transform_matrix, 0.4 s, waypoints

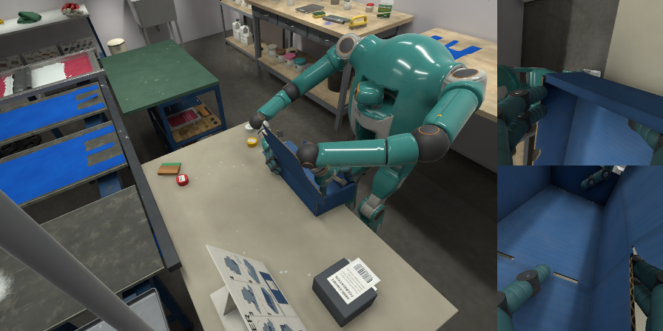R 512 -53 31, 2 89 -46, 92 16 35, 68, tips 0 -42 145, 12 43 147, -12 43 147. L 444 172 78, -55 12 -83, 84 10 -54, 81, tips 0 54 145, 12 -44 146, -12 -45 146. Base. Camera 979 591 817, -31 -65 -69, -86 50 -9
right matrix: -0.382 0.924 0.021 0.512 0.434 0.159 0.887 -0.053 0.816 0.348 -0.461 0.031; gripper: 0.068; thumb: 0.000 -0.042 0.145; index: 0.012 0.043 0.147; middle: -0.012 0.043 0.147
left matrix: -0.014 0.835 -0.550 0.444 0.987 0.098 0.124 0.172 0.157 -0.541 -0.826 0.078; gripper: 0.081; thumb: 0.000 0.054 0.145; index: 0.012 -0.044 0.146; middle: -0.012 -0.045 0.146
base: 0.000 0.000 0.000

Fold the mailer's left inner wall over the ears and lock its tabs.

right matrix: -0.403 0.915 0.024 0.510 0.459 0.179 0.870 -0.060 0.791 0.362 -0.492 0.013; gripper: 0.080; thumb: 0.000 -0.059 0.145; index: 0.012 0.033 0.146
left matrix: 0.062 0.839 -0.540 0.452 0.976 0.062 0.209 0.184 0.209 -0.540 -0.815 0.079; gripper: 0.040; thumb: 0.000 0.026 0.143; index: 0.012 -0.024 0.144; middle: -0.012 -0.024 0.144
